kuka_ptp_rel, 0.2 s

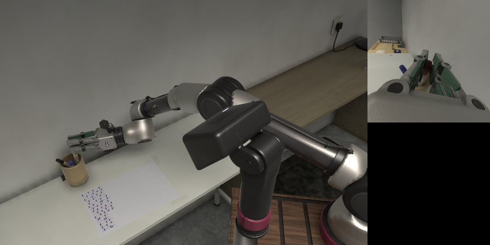R joints -64 72 51 116 53 -124, 460 813 159, -35 94 -4, 93 34 -12, 14. Camera -269 251 887, 76 17 -62, 17 -98 -5

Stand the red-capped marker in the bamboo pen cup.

PTP_REL {A1 0.01, A2 0.96, A3 -0.28, A4 0.45, A5 0.31, A6 -0.76}
GRIP(0.0)
